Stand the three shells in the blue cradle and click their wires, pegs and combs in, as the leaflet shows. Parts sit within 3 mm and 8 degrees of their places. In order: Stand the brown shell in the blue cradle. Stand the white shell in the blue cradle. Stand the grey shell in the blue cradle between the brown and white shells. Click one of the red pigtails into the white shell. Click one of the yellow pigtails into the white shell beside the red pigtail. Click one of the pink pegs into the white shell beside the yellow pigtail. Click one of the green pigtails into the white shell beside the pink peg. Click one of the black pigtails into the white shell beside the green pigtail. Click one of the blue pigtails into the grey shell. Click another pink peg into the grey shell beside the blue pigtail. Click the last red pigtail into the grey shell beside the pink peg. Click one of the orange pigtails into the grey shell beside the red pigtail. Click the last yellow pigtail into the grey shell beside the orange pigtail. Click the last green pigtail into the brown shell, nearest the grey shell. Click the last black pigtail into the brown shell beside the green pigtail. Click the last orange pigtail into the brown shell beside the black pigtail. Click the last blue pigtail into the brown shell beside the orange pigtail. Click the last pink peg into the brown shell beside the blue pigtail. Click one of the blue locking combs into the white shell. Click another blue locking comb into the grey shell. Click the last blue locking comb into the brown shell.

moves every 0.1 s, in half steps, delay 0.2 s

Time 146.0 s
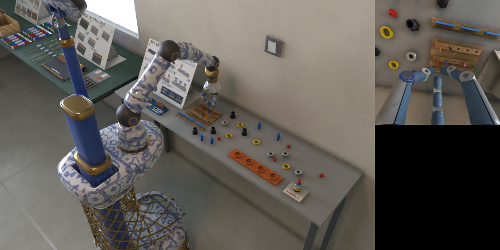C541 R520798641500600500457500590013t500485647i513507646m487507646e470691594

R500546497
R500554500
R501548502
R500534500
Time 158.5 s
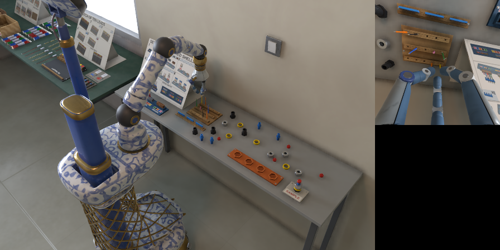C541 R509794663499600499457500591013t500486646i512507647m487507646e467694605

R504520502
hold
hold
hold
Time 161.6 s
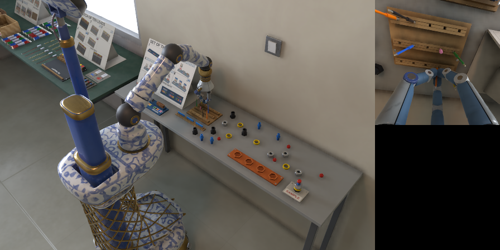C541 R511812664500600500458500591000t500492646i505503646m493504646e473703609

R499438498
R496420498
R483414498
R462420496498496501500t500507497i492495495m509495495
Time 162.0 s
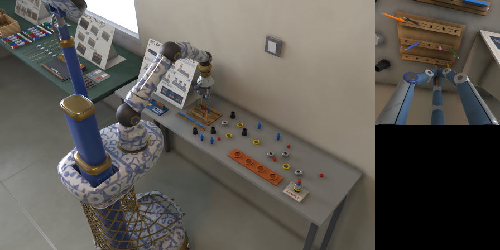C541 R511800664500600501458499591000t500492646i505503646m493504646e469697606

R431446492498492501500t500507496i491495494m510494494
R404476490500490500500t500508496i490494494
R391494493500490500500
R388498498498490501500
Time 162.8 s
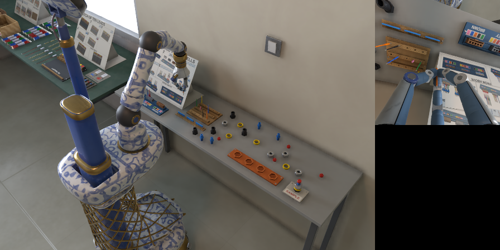C541 R476788663501600501447500585000t500492646i504502646m493504646e451682599

R397500544500484503500
R400500544501484502500
R401500546500486500500
R401502546500486500500
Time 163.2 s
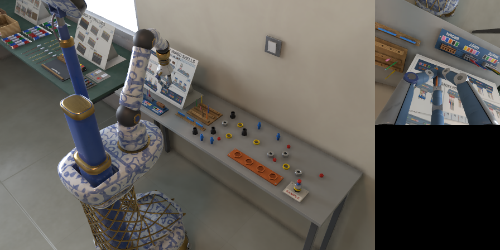C541 R451788673500600500436500577000t500492646i504502646m493504646e443681605

R420524537501488502500
R441546528501490502500
R467558516
R486558508
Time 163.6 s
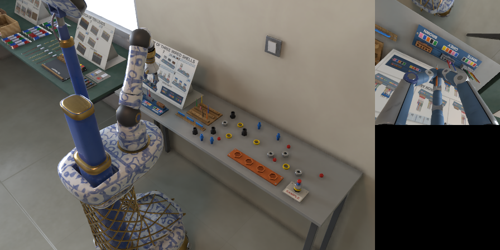C541 R433793681500600500430500571000t500492646i504502646m493504646e438686613

R494548505
R495534506
R498516504
R500506500
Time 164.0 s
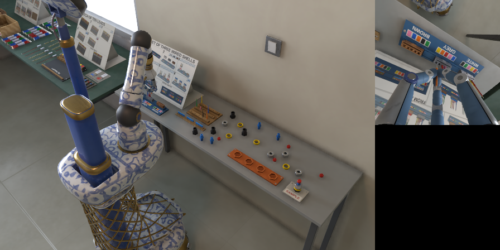C541 R431804683500600500429500571000t500492646i504502646m493504646e438691619

hold
hold
Rt499508496i492496495m510493493
hold
hold
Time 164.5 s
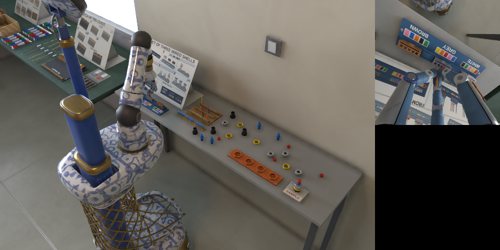C541 R431804683500600500429500571000t500492646i504502646m493504646e438691619

R496500501t499507496i493497496m509494494
R493502500t499505497i495497497m507495495
R494506502
R500508503
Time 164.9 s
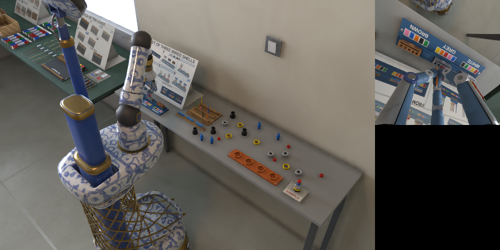C541 R430804683500600500429500571000t500492646i505503646m493504646e438691620

R501508502t499506497m507495496
R501506502
hold
hold
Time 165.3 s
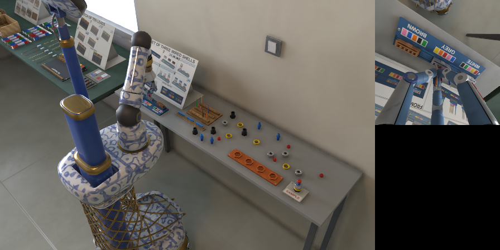C541 R430806683500600500429500571000t500492646i505503646m493503646e438692621

hold
R499510498
R499518498
R500520500
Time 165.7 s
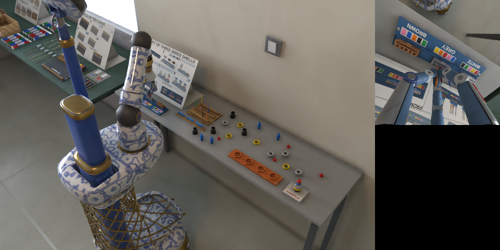C541 R430806683500600500429500571000t500492646i505503646m493504646e438692621

R500516500
R502514499
R502518499t499507497i494497497m509494495
Ri493496496
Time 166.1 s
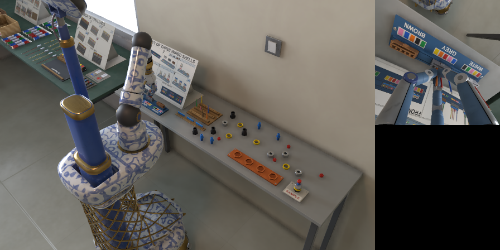C541 R430810683500600500429500571000t500492646i505503646m492503646e438694623

Ri489494493m510495494
hold
hold
R499510498t500504498i495497497m505497497
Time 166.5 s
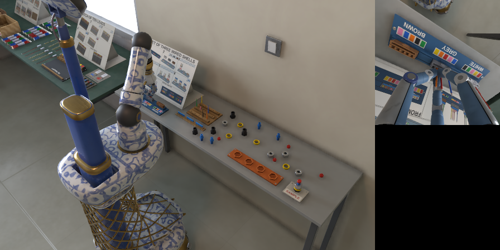C541 R430810683500600501429500571000t500492646i505502646m493503645e438694623

R499508498t500501500i500500501m500500501
R502508499t500499500i501501500
Rt500498500i502501500m499501500
R500508500t500497500i502501500m499501500
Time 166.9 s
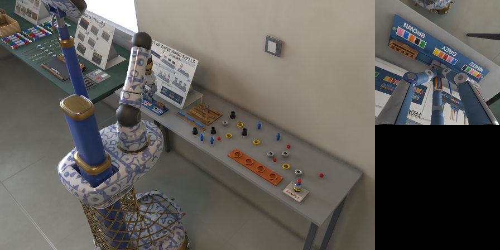C541 R430810683500600500429500571000t500492646i505503646m491504646e438694623

R500506500t500497500i503501500m497502500
Rt500497500i503502500m497502500
hold
Rt500499500i503502500m499501500
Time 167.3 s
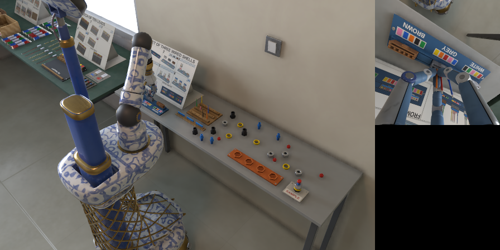C541 R430811683500600500429500571006t500488646i508504646m489505646e438694623

Rt500499500i503502500
R500496500
R500484500i502501501m500501501
R500466500t500499501
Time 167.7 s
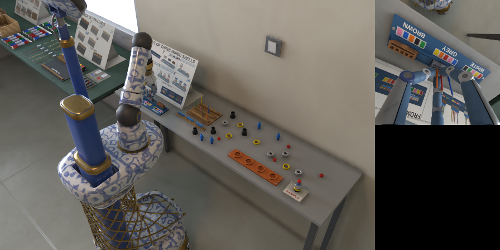C541 R430811683500600500429500571011t500486646i511506646m488506646e438694623

R500444497
R505428496
R526432488501502502500
R553450477501506502500
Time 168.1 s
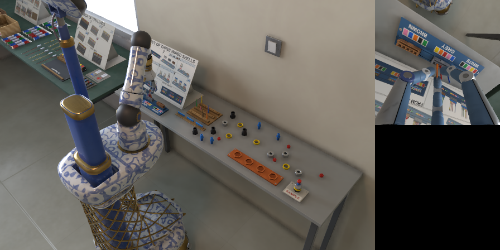C541 R430800683500600500429500571013t500485647i513507647m488507647e438689617

R576474464503506500500
R589492459503506500500
R594500455503508500500
R597502456503508500500
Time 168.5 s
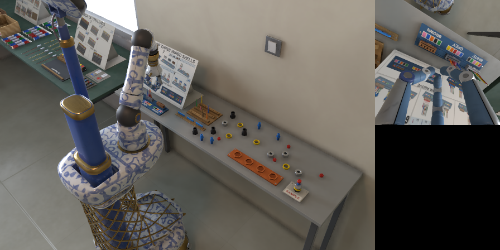C541 R445793676500600503432498574013t500485647i513507647m488507647e443683608

R597500456503508500500
R595500457503508500500
R593500456503508500500
R595500457503506498500
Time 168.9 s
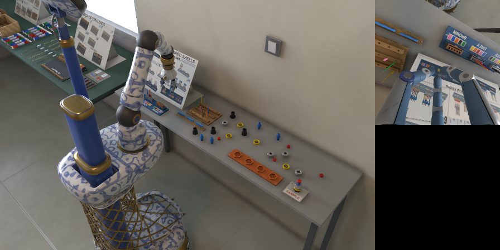C541 R466793667499600506437495577013t500485647i513507647m488507647e450682601

R597498458503508498500
R597500468503508500500
R596500497503506500500
R592502528
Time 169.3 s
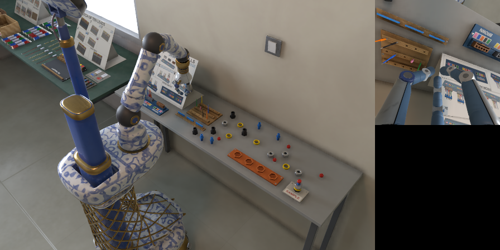C541 R487793659499600508441493581013t500485647i513507647m488507647e457683595

R578506549
R563514552
R536522538
R513526517
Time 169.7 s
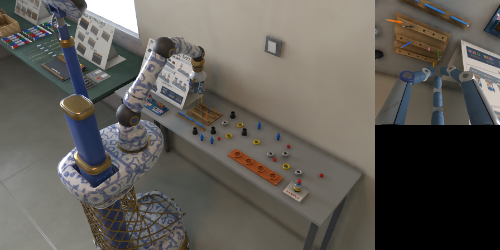C541 R504795667499600508442493581013t500485647i513507647m488507647e467692602

R502518506
hold
hold
hold
